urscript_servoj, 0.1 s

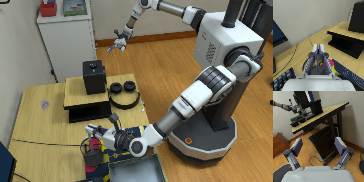R joints 107 40 80 76 -80 42, 616 -359 9, 50 86 -7, 81 -50 -30, 96. L joints 116 30 59 85 -58 -138, 802 387 162, 75 -63 -17, -66 -72 -22, 5. Torso joints 479. Camera 733 862 798, -16 -70 -69, -98 21 1
servoj([1.8738, 0.7048, 1.3981, 1.3206, -1.3938, 0.7396]) # right
rq_move(0) # right
servoj([2.0307, 0.5153, 1.0329, 1.4902, -1.0156, -2.4089]) # left
rq_move(243) # left
set_torso([0.479])

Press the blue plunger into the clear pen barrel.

servoj([2.0101, 0.5182, 1.0215, 1.4989, -1.0253, -2.4183]) # left
rq_move(255) # left
